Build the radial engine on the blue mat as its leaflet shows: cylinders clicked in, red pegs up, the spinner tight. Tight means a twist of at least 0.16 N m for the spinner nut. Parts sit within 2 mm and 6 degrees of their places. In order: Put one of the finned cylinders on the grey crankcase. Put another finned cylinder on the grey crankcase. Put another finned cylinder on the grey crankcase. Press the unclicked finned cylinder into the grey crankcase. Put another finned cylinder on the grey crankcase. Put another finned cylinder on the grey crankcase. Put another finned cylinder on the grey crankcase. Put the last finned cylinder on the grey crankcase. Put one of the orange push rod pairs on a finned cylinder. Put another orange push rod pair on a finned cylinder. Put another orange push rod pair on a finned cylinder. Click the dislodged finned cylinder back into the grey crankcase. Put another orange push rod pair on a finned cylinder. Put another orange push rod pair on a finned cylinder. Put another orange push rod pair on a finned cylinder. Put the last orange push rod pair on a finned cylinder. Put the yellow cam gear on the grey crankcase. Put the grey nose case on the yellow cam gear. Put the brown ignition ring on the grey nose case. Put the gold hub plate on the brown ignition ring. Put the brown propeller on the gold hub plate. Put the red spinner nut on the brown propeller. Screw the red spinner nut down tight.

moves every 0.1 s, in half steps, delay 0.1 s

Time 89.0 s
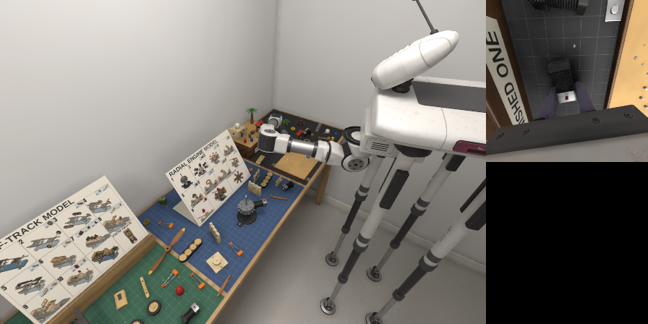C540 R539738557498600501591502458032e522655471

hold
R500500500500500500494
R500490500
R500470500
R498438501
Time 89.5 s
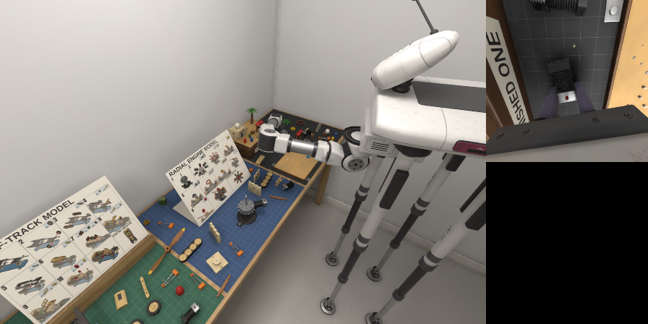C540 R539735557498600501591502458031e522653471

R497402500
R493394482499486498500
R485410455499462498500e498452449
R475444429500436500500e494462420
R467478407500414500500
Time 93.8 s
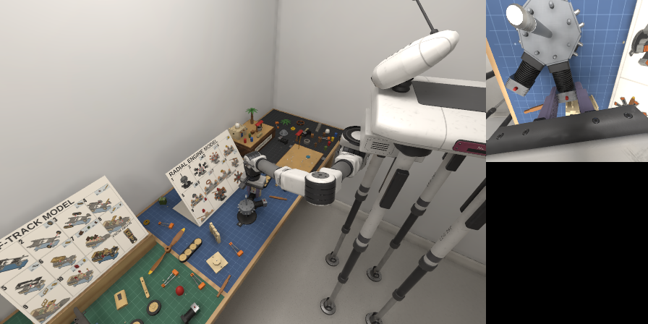C540 R503723452499600502408498540031e554637381

hold
hold
R490500482
R494500490
R497500497
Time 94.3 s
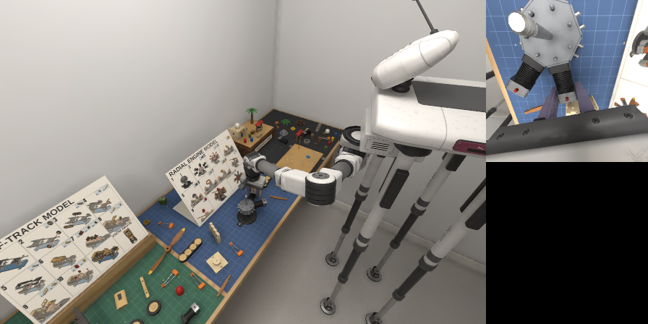C540 R503724452499600502408498540031e554637381

R498500501
R501500502
R500500500
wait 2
R500500503498498501511
hold
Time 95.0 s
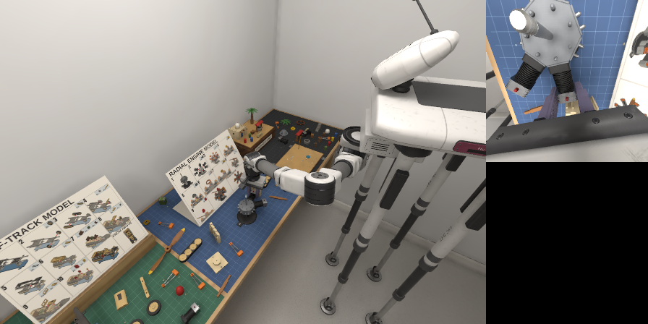C540 R503724451499600501408498540031e553637381

hold
hold
hold
hold
R502490499
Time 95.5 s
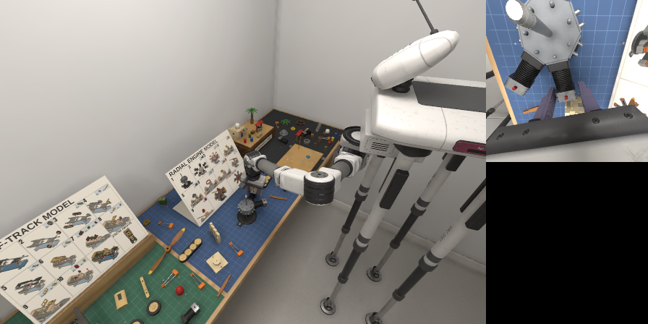C540 R503724452498600501408498539042e553637382

R500472500
R507460518500510500524
R520460554500524500500
R532472586500536500500
R541490605499544498500
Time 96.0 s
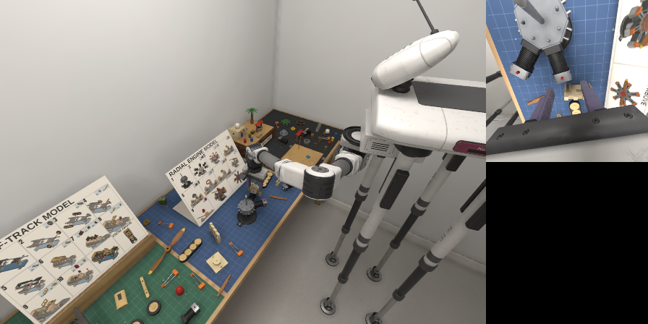C540 R508715465498600501418498557066e550632386

R544500612499548498500e436510566
R544504615500550500500
R543504614500550500500
R544502612500550500500
R544502612500548500500
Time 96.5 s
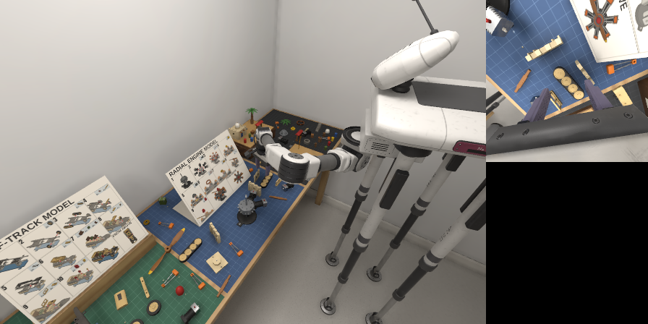C540 R519716493499600500448500586066e533634407

R543504614500548500500
R543504614500550500500
R543504614500550500500
R544502612500548500500
R546504614502548499500e481526612
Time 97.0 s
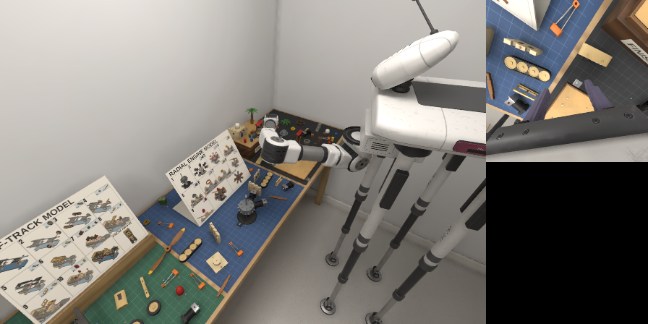C540 R531716525499600499492501600066e523638438

R544504615502550499500e489528615
R543504614500550500500e499524618
R544504612500548500500
R544504612500548500500
R543504614500548500500
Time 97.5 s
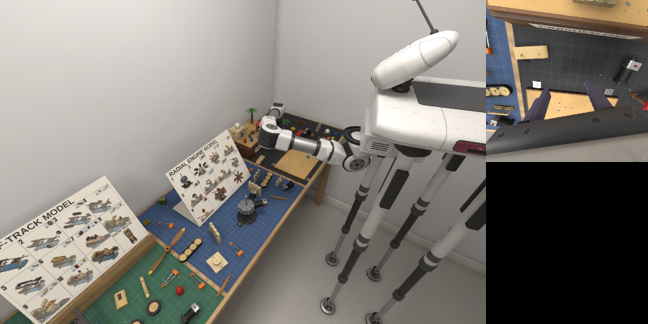C540 R544717559499600499542501591066e523644470

R543504614500548500500
R541504605502546499500
R535504592503540500500
R526502570503530500500
R517502547500520500500
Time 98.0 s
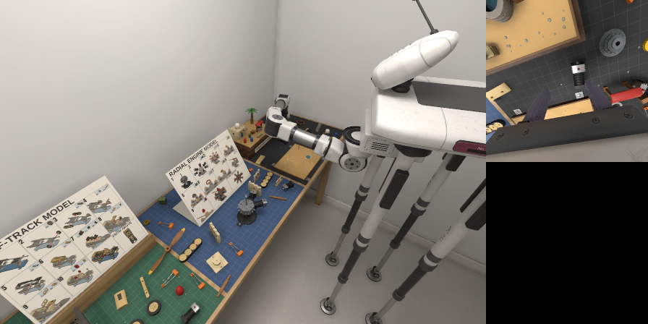C540 R553718582499600500571501571066e533649495

R508500525500510500500
R504500510503504500500
hold
hold
hold
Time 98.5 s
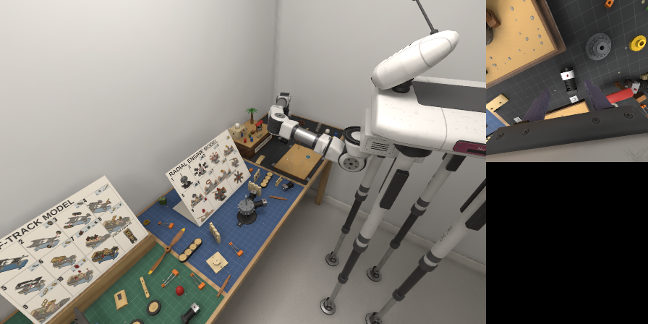C540 R554718586499600500574501567066e535650498

hold
hold
hold
R500500500500500500494
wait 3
R500500500500500500494
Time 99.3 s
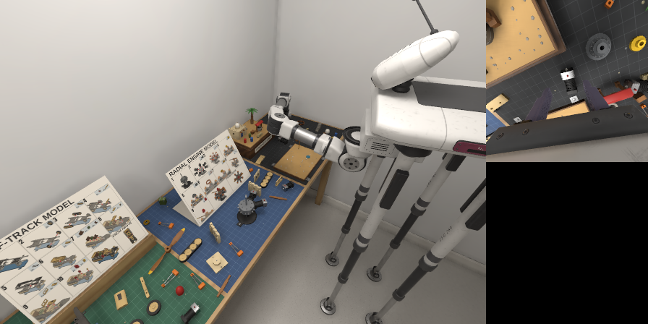C540 R554718586499600500574501567055e535650498

hold
R500500500500500500494
hold
hold
hold
R500500503500506500500
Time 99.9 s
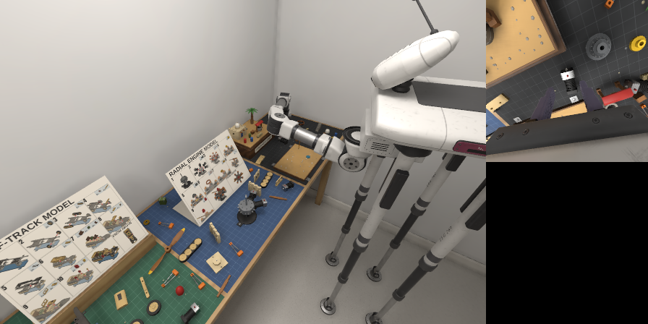C540 R554718586499600500574501567048e535650498

R498502507502516499500
R499516508503518500500
R501540504
R500544500
R500524500
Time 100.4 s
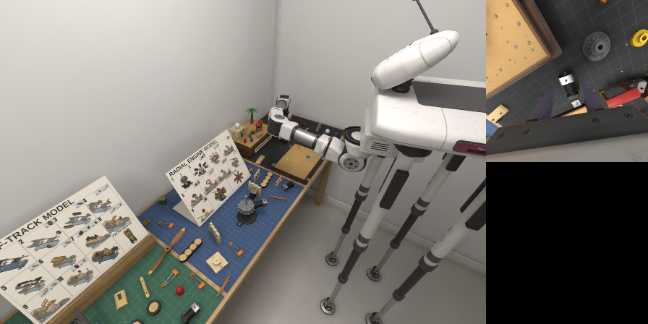C540 R554725587499600502580500560048e535654499

hold
R500500500
hold
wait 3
R500502500
R500506500
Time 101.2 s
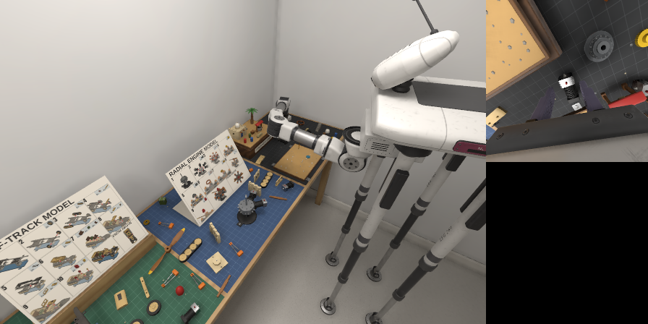C540 R554726587499600502580500560048e535654499

R500508500
R500510500
R500510500
R500512500
R500510500
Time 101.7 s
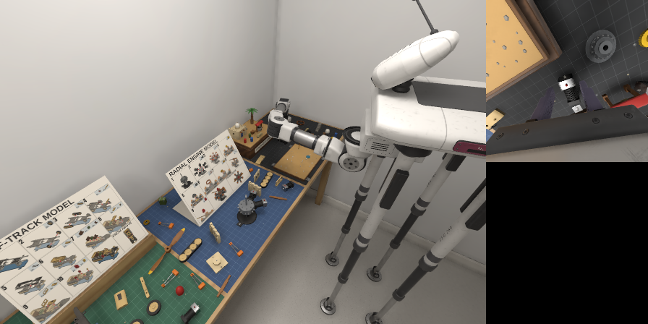C540 R554728587499600502580500560048e535655499

R500510500
R500510500
R500512500
R500512500
R500510500
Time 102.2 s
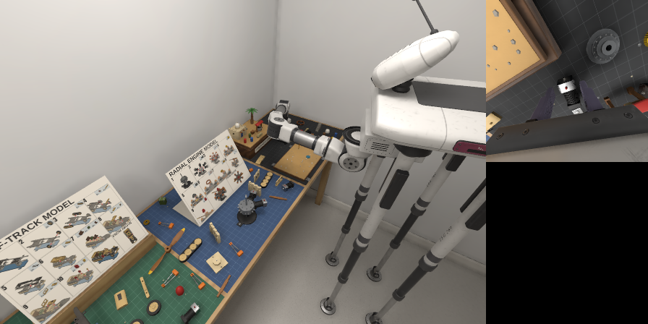C540 R554731587499600502580500560048e535657500

R500510500
R500510500
R500510500
R498510501
R498512501
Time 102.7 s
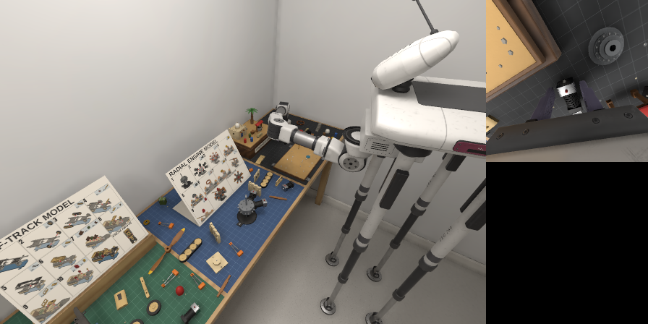C540 R554734587499600502580500560048e535658500

R501512502
R503508500
hold
hold
hold
R500500500499500498494
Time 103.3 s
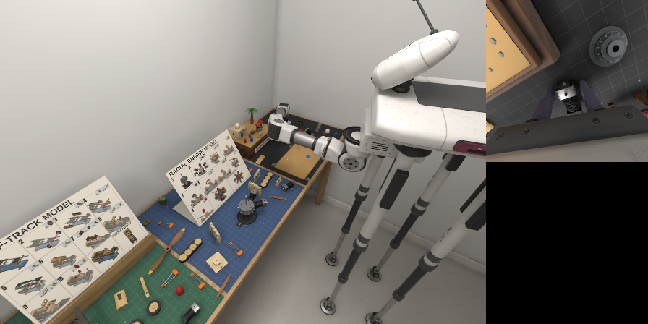C540 R554736587499600502580500560048e535659500

hold
R500500500
hold
hold
R500500500500500500494
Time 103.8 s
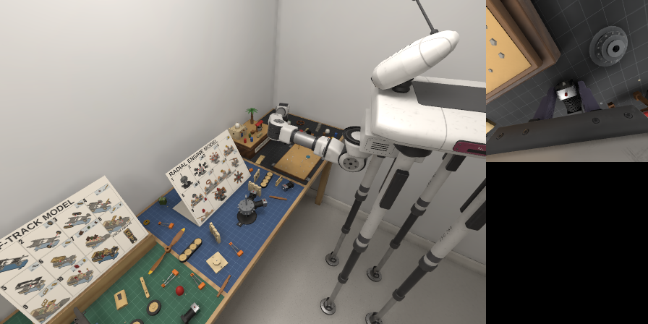C540 R554736587499600501580500560042e536659500

hold
R500500500500500500494
hold
R500500500500500500494
hold
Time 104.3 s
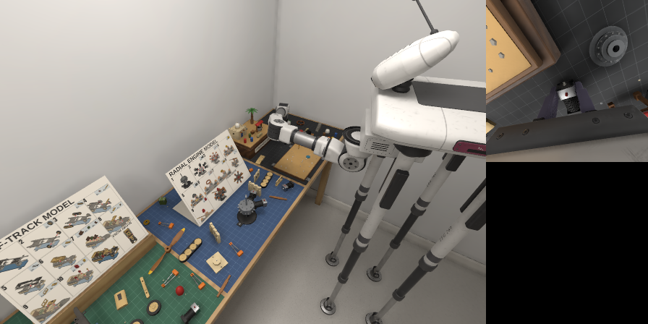C540 R554736587499600501580500560033e536659500

hold
R500490500
R500472500
R497442500
R497408500
R486404478500502500500
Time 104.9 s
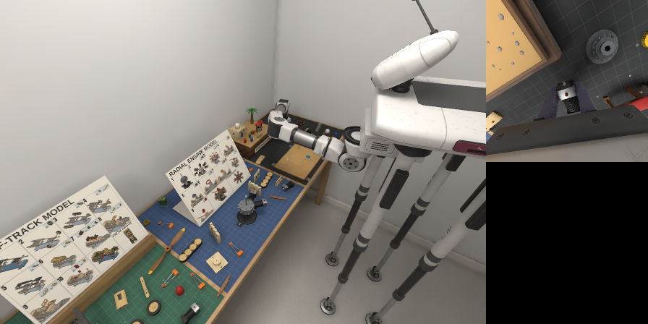C540 R554720587499600502580500560033e535653499

R467428441500504500500
R451460413500506500500
R443482398500506500500
R441494392499506498500
R441498392499506498500
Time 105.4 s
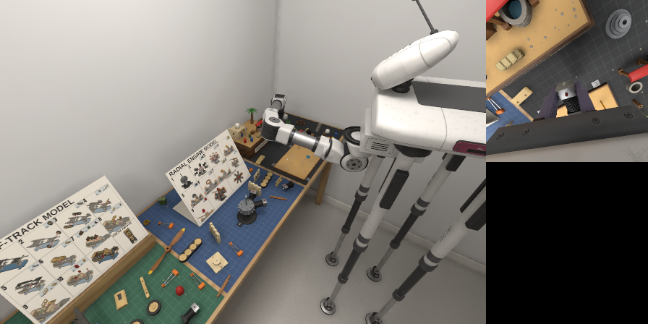C540 R541713564499600502583500556033e525645475

R441498392499506498500
R440498391500506500500e481502387
R440498391500506500500
R440498394499506498500
R440498394497506500500
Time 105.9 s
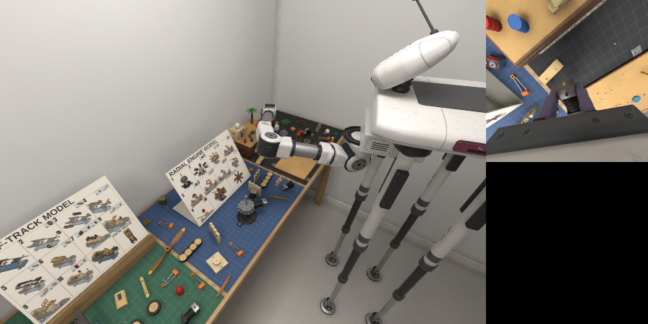C540 R525712535499600502586500551033e521644444

R441498392498506501500
R441498392500506500500
R441498392500506500500
R440498394
R441498395498506501500
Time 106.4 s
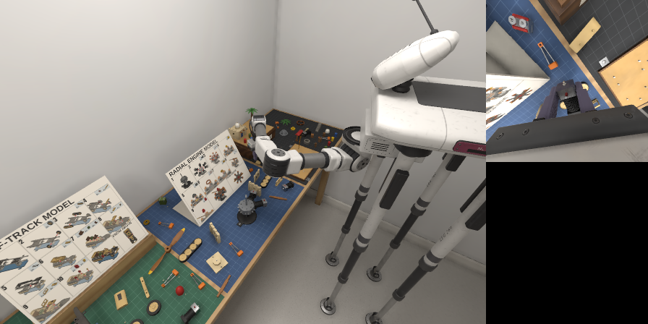C540 R509712505499600501589500547033e526644416

R441498392497506500500
R441498392499506498500
R441498392500506500500
R440498394500506500500
R441498392500506500500
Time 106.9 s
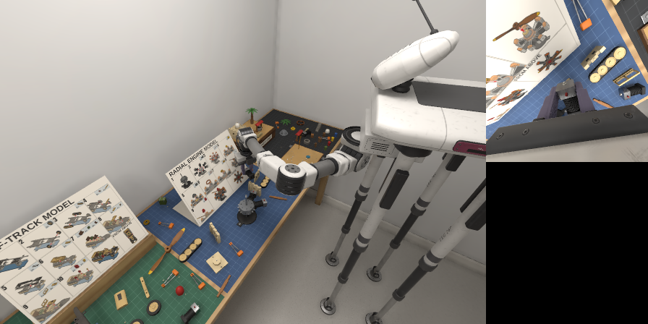C540 R493711476499600501591500541033e537645397

R441500392498506501500
R451516410498504501500
R467544441
R482556470500502500500
R495546491
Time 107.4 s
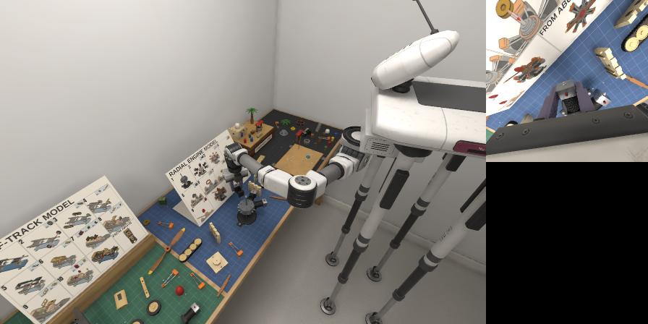C540 R482719456499600500593500538033e542650388

R499524498
R501510502
hold
hold
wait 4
R502498493497502500500
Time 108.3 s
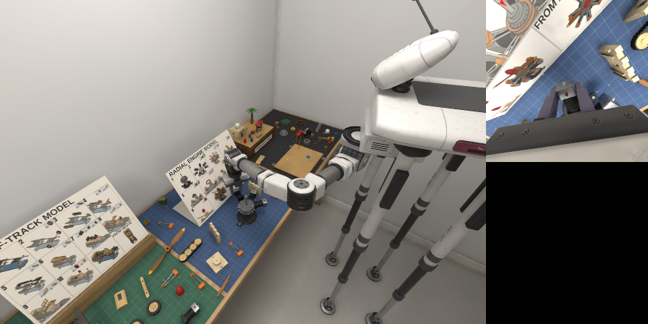C540 R482722455499600500593501538033e542652388

R505496488
R505498488
R506500489
R506500489
R505500490
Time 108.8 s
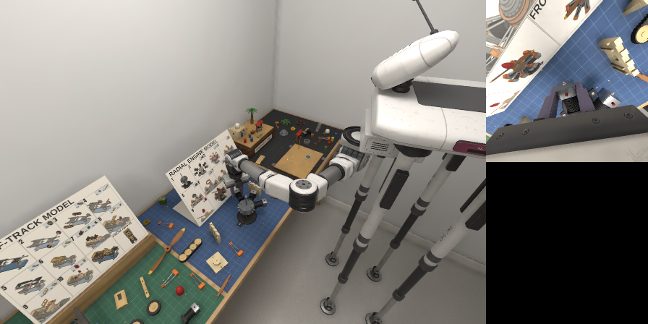C540 R484722452499600499593501537033e544651386

R505500490
R505500488
R505498488
R505498490
R507500486
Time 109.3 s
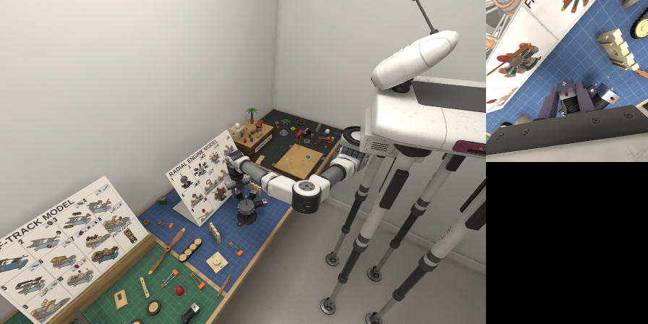C540 R485722450499600500593501537032e546651384

R508500482
R509500477496500498504e511508488
R507500475496500498500e511506488
R507500475e508498493
Re508496493
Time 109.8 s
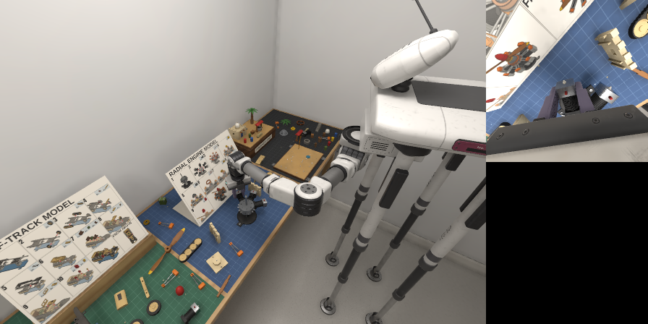C540 R486722450498600501593501537031e547652383

hold
hold
hold
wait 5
R509500474
R509500471
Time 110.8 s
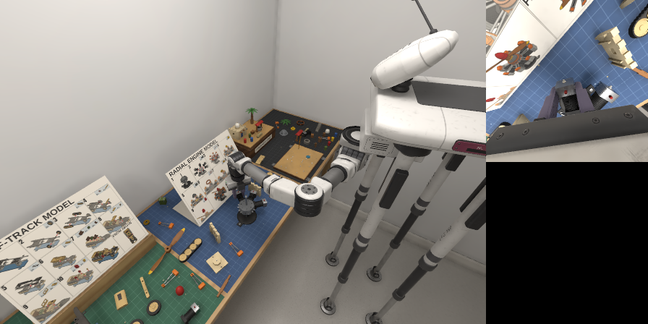C540 R486722450498600502593501537032e548652382

R511500470
R512500468
hold
hold
hold
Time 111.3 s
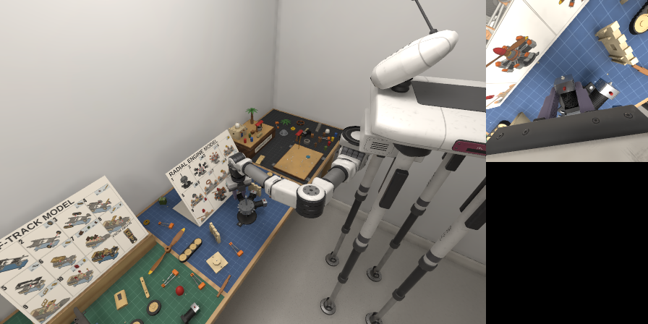C540 R486721448498600502593501537032e549652381

hold
R507502483
R504502489
R502502493495500497504
R500502497496500498511
hold
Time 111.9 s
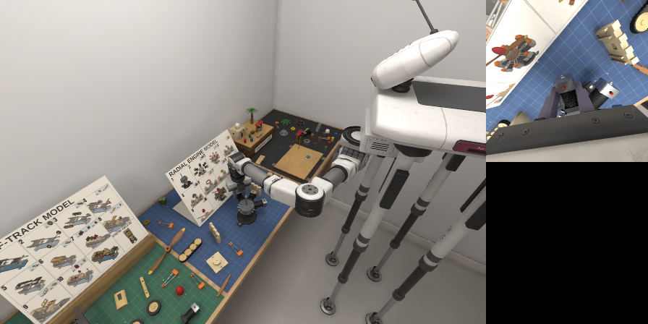C540 R486722448499600500593501537031e548652382

R499500496
hold
hold
hold
hold
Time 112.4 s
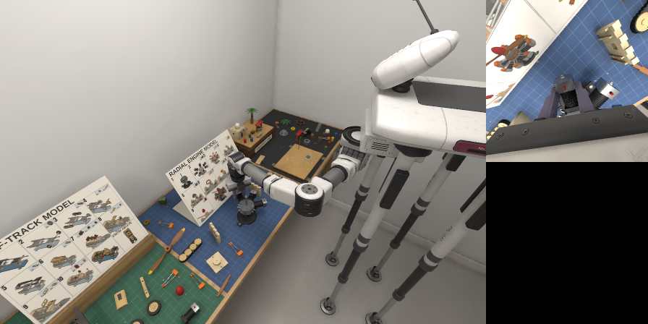C540 R486722448499600499593501537037e547652383

hold
R500498500
R501482502
R500466503
R494458511
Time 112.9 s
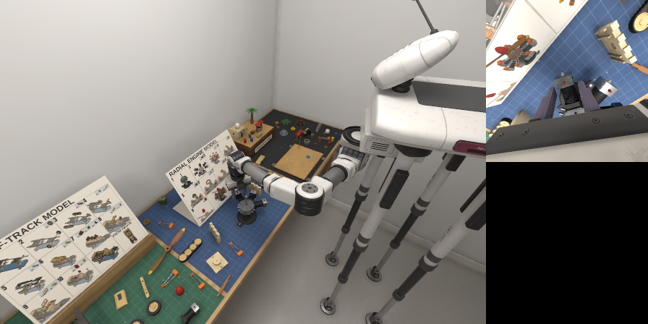C540 R486717448499600499593501537042e548650383

R487460525
R479480542
R473506555502500499493
R480536538
R493556514
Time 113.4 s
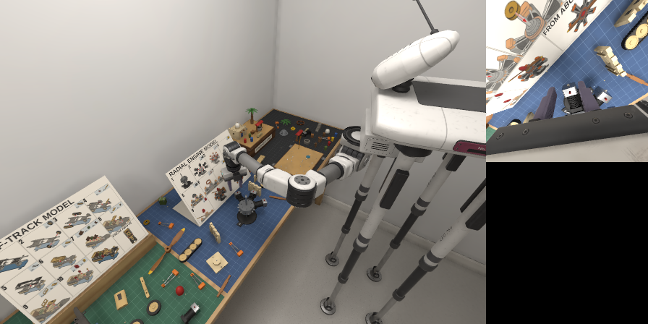C540 R481716458500600500593500537042e540649391

R500552500
R503536497501502502493
R500516497
R500504497500500500493
R503500495
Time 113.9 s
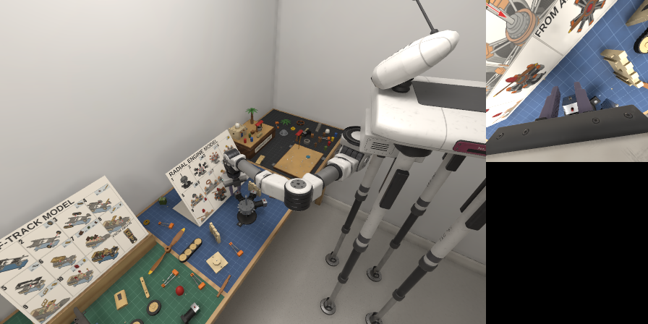C540 R481724457499600500593501536021e540654390

R506500489500500500495
R506498489
R503496492
R504496489
R504496489
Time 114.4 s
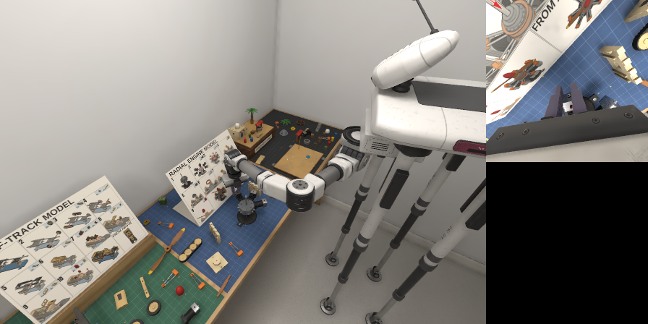C540 R482723456499600500593501536016e542653389

R505496488
R505498485
R507500481
R509500477
R509502474
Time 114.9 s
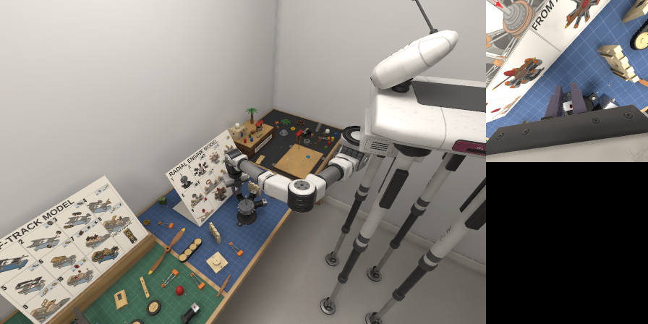C540 R483722456498600502593501536016e543653387

R511502470
hold
hold
R504502478
R498502489
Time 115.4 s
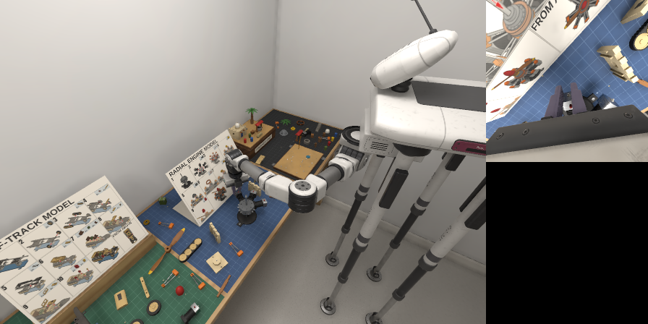C540 R483723456498600502593501537016e543653387

R494502500
R492502507
R495500507
hold
hold
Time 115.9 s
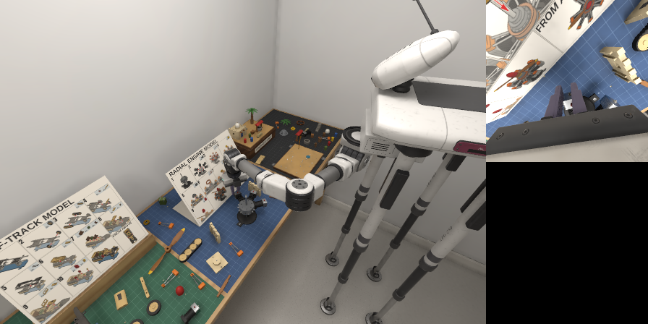C540 R481723456499600500593501537016e541653389

hold
hold
hold
R498506501
R497510503
R498508504
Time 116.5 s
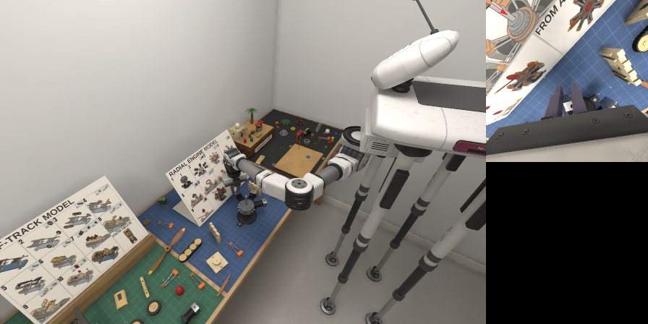C540 R481724457499600500593501536016e540653390

R501504502
R503502495
R505500490
R505498490
R503496492
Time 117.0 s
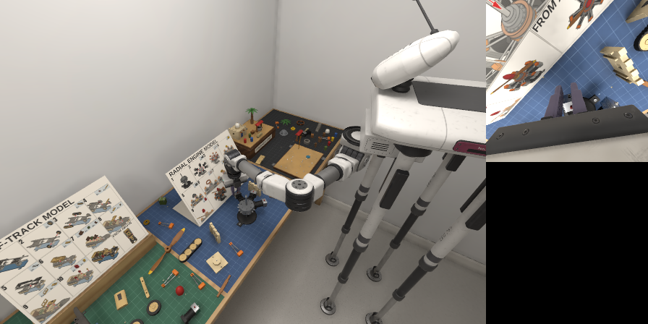C540 R482724456499600500593501536016e541653389

R504494489
R504494489
R505498488
R505500485
R507500481
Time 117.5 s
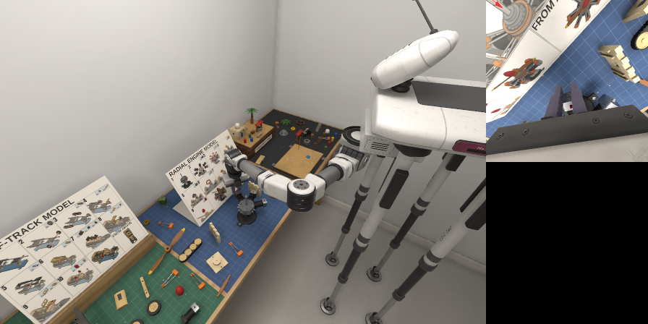C540 R482723456499600501593501536016e542652388

R509500474
R511500470
R512502465
R511502464
R510502465
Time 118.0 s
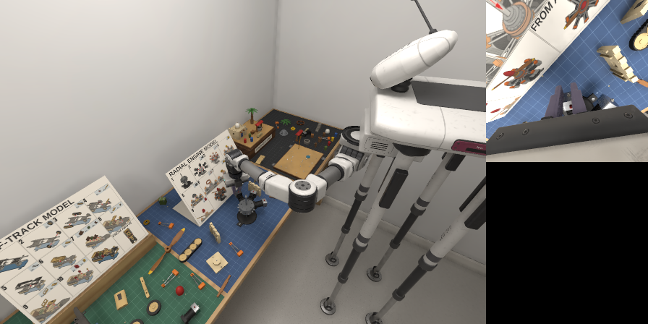C540 R483723456498600503593501536016e543652387

R506502476
R501502489
R494502500
R491500505
R494500505
